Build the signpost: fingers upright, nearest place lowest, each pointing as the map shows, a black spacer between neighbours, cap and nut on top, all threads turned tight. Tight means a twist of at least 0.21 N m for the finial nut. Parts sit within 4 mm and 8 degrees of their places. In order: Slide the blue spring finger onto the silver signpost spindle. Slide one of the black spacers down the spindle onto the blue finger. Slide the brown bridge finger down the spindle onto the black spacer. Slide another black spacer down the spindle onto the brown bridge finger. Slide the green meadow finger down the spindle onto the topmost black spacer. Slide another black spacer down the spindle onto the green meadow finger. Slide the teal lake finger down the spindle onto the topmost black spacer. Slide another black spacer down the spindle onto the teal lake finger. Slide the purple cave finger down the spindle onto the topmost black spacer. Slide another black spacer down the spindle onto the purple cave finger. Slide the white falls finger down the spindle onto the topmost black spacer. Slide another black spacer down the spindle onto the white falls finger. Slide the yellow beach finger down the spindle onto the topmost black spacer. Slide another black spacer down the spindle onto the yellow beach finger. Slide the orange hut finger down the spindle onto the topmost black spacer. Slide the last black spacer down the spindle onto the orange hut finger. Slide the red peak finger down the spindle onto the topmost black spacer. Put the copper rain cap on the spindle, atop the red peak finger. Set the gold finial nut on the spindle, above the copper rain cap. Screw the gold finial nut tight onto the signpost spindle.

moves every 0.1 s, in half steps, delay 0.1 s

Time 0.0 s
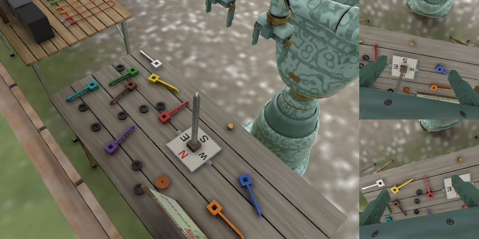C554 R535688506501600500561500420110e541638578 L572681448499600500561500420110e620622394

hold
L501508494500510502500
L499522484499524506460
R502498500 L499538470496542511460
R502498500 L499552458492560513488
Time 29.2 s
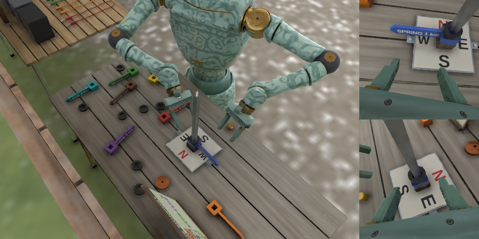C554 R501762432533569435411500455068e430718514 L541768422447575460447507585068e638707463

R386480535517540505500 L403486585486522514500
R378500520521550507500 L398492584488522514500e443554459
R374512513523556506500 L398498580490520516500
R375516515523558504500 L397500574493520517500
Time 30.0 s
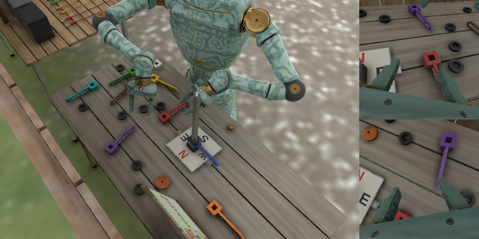C554 R450760445484587453404497527068e414704526 L496767456420554472474511596068e611732450

R386478561518554501500 L392512570499524516500
R391472565516552499500 L394514570501526516500
R391470567514552498500 L394514572502530514500
R393468564510554498500 L395514574504532512500
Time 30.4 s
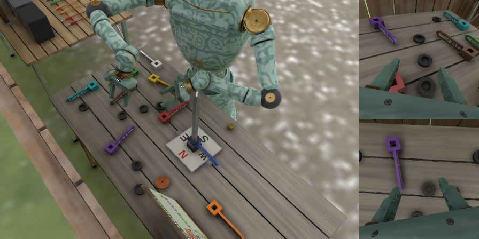C554 R426756458470591473422492562068e408697534 L472770472411544489492509599068e590745450

R395466562508556499500e482460541 L399512573506534509500
R394464558504560501500 L407508576505542503500
R395462552501562506500 L419506576505546495500
R398464543500564510500 L438502567502546488500
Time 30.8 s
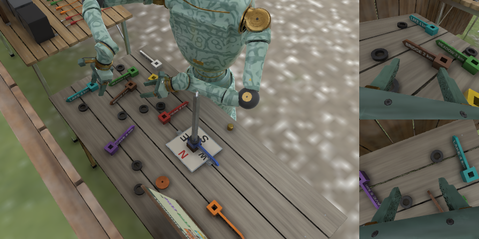C554 R403748471462592492454489588068e404690543 L450773489410539516520505598068e567744450

R406468534498562512500 L458496554499546484500
R429474524498550512500 L478492540497542480500
R454482516500534510500 L488490526495536481500
R477490508499518506500 L495490517493526485500
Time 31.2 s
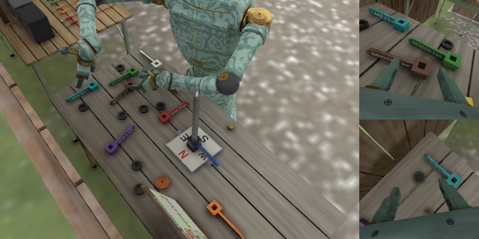C554 R385743477455589508494488599068e404685545 L441772501425550543550502586068e542717446

L497492509494518489500
R500498500500500502500 L501496504
hold
hold
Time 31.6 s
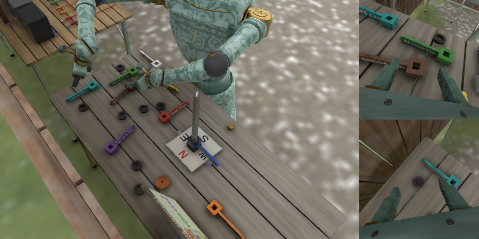C554 R383742478453588510499488599068e405685544 L441771503433556550560500580068e530698452

hold
L489518508
L480540515
L482558515
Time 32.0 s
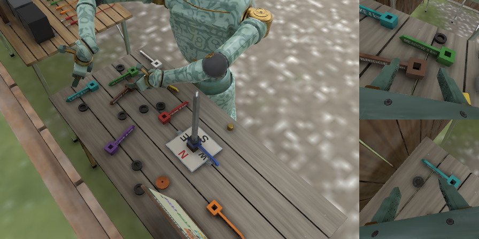C554 R383742478453588510499488599068e405685544 L439774504433556550560500580068e529699453

L487566510
L495558505498500500500
L500538502
L502518500
